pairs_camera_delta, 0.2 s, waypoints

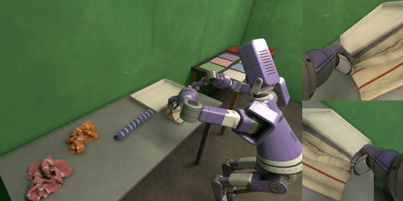R 360 -55 1514, -4 83 55, -76 -39 52, 0, tips 15 45 122, 21 57 124, 5 55 124, -13 53 122. L 168 59 1325, -5 83 56, 75 40 -53, 0, tips 16 -42 123, 21 -57 125, 4 -56 125, -12 -51 122. Base. Camera 1702, 5 -83 -56

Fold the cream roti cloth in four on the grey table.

R: position x=-11 y=+6 z=+16 thumb thumb_x=+1 thumb_y=+8 thumb_z=-3 index index_x=-1 index_y=-8 index_z=-3 middle middle_x=+0 middle_y=-2 middle_z=-1 ring ring_x=+0 ring_y=+1 ring_z=+0 | L: position x=-11 y=+6 z=+16 rotation rx=+0.1 ry=-0.1 rz=+0.1 thumb thumb_x=+1 thumb_y=-12 thumb_z=-4 index index_x=+0 index_y=+9 index_z=-3 middle middle_x=+0 middle_y=+3 middle_z=-2 ring ring_x=+0 ring_y=+0 ring_z=+0 | base forward=+0 left=+0 turn_left=+0.0
